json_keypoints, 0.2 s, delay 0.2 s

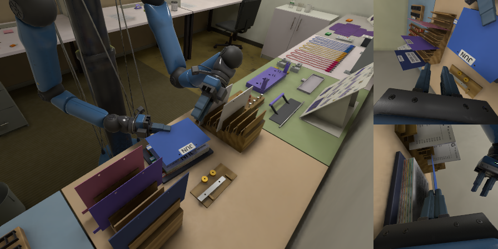R 428 -2 88, 76 65 -3, 2 2 100, 4. L 558 18 239, 13 -78 -61, -10 60 -79, 26. Base. Camera 869 -364 656, -50 53 -68, 70 72 5
{"right": {"points": [336.5, -79.7, 91.6, 427.5, -2.0, 76.1, 428.0, -1.6, 100.6]}, "left": {"points": [542.7, 111.9, 312.2, 555.9, 32.0, 220.7, 560.3, 4.3, 256.9]}, "base": [0.0, 0.0, 0.000]}

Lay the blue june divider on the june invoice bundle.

{"right": {"points": [337.0, -79.8, 80.2, 427.5, -1.9, 64.1, 428.7, -1.8, 84.2]}, "left": {"points": [542.0, 111.6, 312.5, 555.3, 31.8, 221.0, 559.7, 4.1, 257.2]}, "base": [0.0, 0.1, 0.000]}
